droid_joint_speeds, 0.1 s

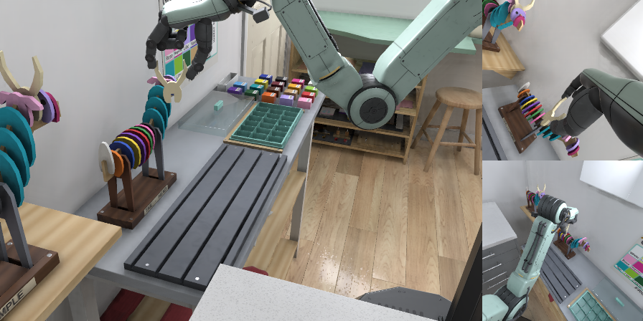R joints -16 28 117 2 -90 -10, 691 192 294, 33 1 -94, 86 41 31, 39, tips 19 16 149, 19 93 150, 8 54 75, -14 52 67. Torso joints 659. Base. Camera 343 1002 580, 21 -84 -50, -97 -26 3

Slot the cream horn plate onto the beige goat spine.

[0.01, 0.21, -0.11, -0.64, -0.12, 0.41, 0.80, 0.000, 0.000, 0.000, 0.000, 0.000, 0.000, 0.000, 0.000, 0.000, 0.000, 0.000, 0.000, 0.000, 0.000, 0.000, 0.00]
